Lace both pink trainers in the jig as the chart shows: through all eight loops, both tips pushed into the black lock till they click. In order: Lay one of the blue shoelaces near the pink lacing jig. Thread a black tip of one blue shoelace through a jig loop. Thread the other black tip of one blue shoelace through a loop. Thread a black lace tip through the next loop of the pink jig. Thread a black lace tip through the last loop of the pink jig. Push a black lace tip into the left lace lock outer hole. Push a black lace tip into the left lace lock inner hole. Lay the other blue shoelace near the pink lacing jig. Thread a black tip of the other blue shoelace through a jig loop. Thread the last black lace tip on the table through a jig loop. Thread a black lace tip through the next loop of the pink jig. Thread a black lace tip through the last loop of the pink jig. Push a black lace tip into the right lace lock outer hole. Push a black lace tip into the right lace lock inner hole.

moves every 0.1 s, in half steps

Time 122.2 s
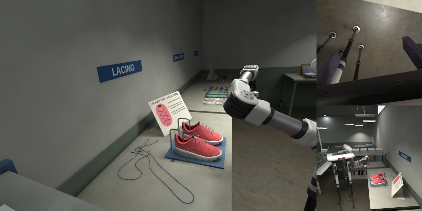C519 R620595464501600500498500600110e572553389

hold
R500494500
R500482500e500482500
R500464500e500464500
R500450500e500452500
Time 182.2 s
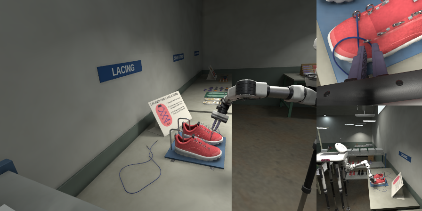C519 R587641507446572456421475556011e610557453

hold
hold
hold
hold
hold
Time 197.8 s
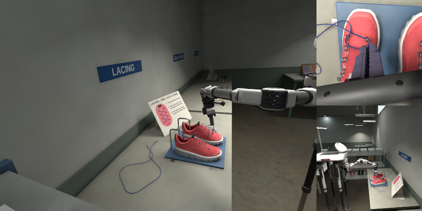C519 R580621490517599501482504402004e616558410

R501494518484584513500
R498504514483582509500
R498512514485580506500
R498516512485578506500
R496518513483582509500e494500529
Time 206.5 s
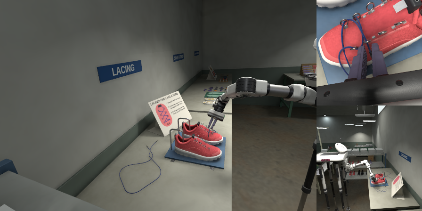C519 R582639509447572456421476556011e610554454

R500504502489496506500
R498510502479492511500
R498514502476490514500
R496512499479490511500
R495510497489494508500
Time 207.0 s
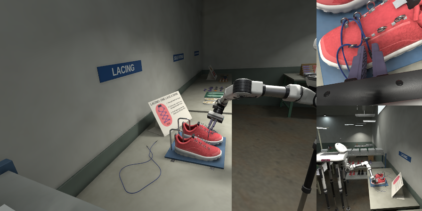C519 R581641509445560442419478554011e611559465

R495506495
R497502496498500500500
hold
hold
R500500500500500500489
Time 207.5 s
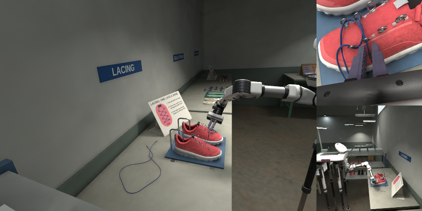C519 R581642509445558440419478554011e611560467

hold
hold
hold
hold
hold
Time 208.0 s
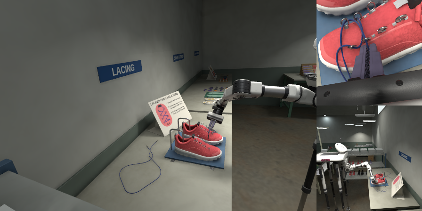C519 R581642509445558440419478554004e611560467

hold
hold
R503496504502500500500
R505490507504498499500
R507478509514486496500
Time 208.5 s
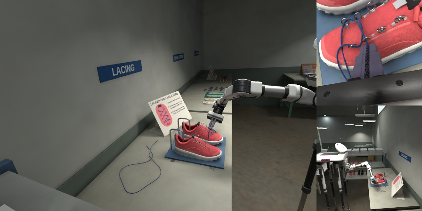C519 R581641510446560441418477552004e611559466

R507470509525472490500e501470482
R508462511542456484500e498466462
R508456513554444480500
R506456511558438479500
R503458508554436484500
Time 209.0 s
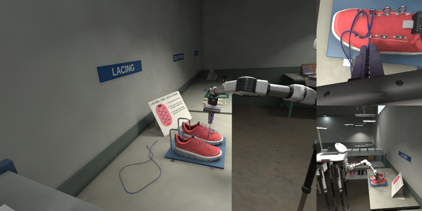C519 R583630513481588456402479501004e610553455

R498462498545430489500
R495466491536422495500
R492470485528418496500
R492472485526420498500
R489474483524418498500
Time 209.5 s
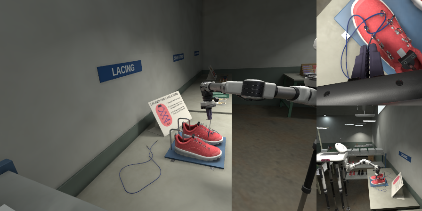C519 R582621510507598481427492432004e610554439

R489478483524414496500
R488490488521412495500
R488502490519412495500
R489512492517416493500
R489516492517418493500
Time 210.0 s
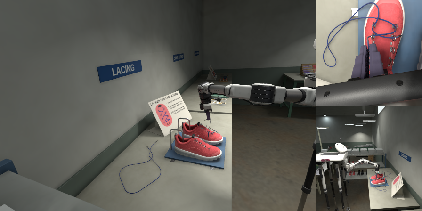C519 R578620507516598509496510401004e613556424

R489518492517416491500
R487518492519414491500
R489516494521418493500
R491514495525420494500
R491514495528420496500
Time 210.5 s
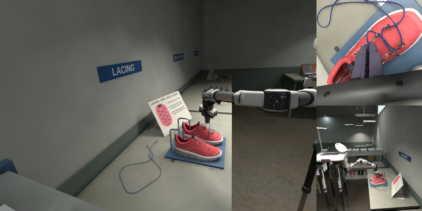C519 R576625505505593537565525429004e618559408

R489514496528422496500
R491516495522440497500
R493520495516460498500
R495518495508480499500
R497512496
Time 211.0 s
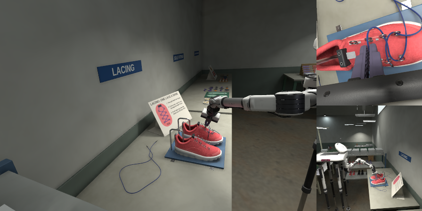C519 R574629504490586550588531464004e623559398

R498506498
hold
hold
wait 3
R499502494498498502500
R496506488496498503500
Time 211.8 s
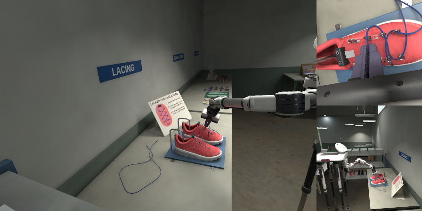C519 R573630503488587549588532464004e623559398

R492510487
R490512487
R490510487
R492508489
hold
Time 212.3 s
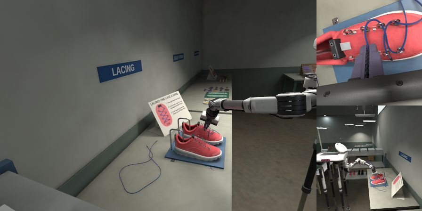C519 R571632500488587548588532464004e624560396

R500502498
hold
R500500500
R500500500500500502510
R500500500500500502508
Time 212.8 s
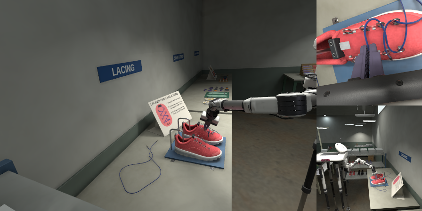C519 R571632500488587548587532464004e624560396

R500500500500500500500
hold
hold
hold
R500498500
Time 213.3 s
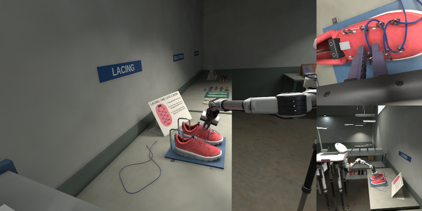C519 R571632500488587548588532464012e624560396

R501492496
R501486494
R501484492
R503486493
hold
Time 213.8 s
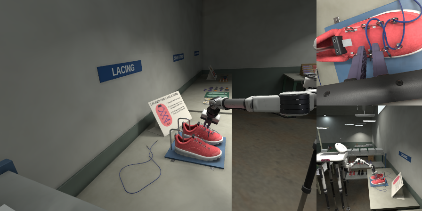C519 R572629498488587548588532464012e625559395

R500498498
hold
hold
R495504491499502506506
R487506482496506511500
R482510474494508515500
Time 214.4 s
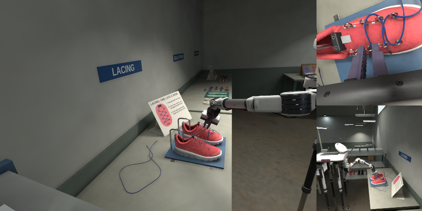C519 R570630496485587547586535462012e626558394

R482514474494508517500
R486518488
R490520501499502506500
R493520509
R497516508
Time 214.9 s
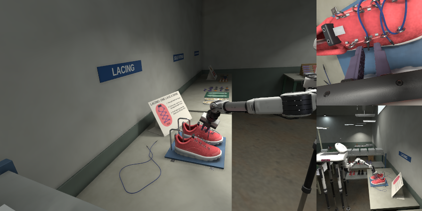C519 R567634494480587545581541458018e626559394

R499508506
hold
hold
R500500500500500500482
hold
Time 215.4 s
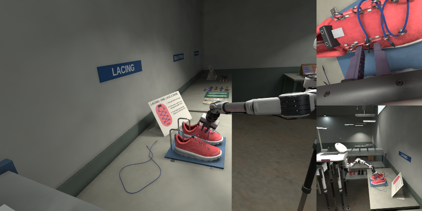C519 R567635495479587545581541458017e625560394

hold
hold
hold
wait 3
R499506492503498495500
R496512484511494490500
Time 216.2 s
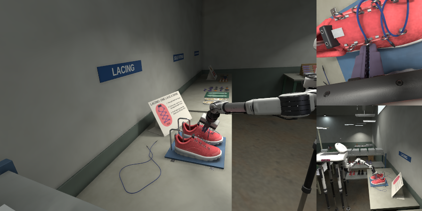C519 R567636494480587546581541458004e626561394

R495522481521486479500
R495530482528480470500
R498530486528480470500
R498526488525482476510
R499514494514490486507
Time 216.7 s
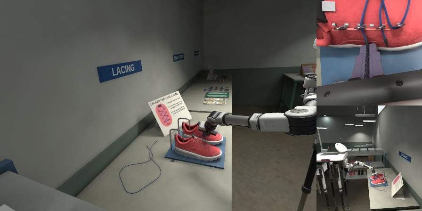C519 R566642490490578562594528479004e630577387

R499506496505496495500
R500500502
R502498500
R507486493502500500500e510502488
R514476488504500497500e519502479
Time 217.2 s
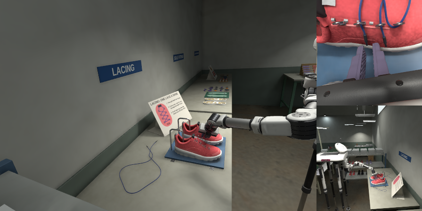C519 R566642489491576564595527482014e631579386

R530474496509500495500
R543478506513500494500
R536490513512500496500
R520500515508500497500
R510506511
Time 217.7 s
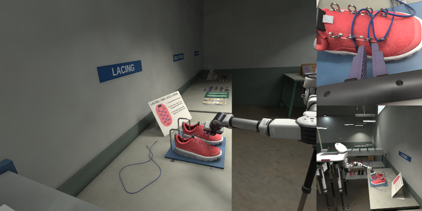C519 R574638491493571570596525484011e636581381

hold
hold
hold
R498508502505504493500
R497516505510506488500
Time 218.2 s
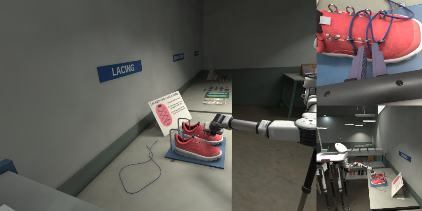C519 R574639491497569572596522483011e636583382

R497518507509506491500
R499512508
R501506506
hold
R500502502500500500489
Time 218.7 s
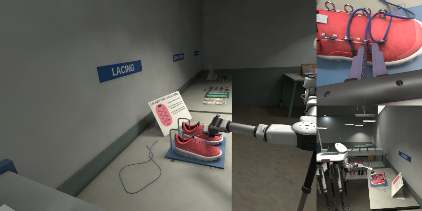C519 R574641492500567574596520482011e635588384

hold
hold
hold
hold
hold
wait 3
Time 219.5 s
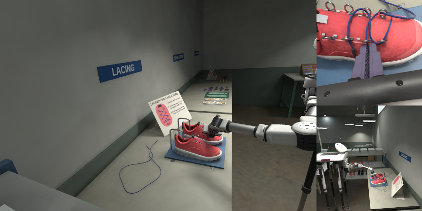C519 R574641493500567574596520482004e635588384

hold
R500496498
R499488494498504500500
R496478488489516506500
R496468484479530511500
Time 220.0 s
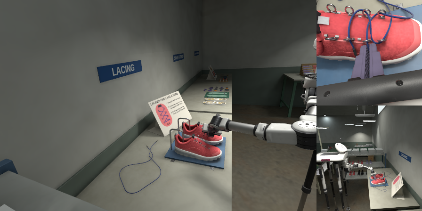C519 R574639491503569572595520477004e634585384

R493458483468548517500
R494454485459564520500
R494454489457570523500
R497456492461570522500
R500462502469576521500
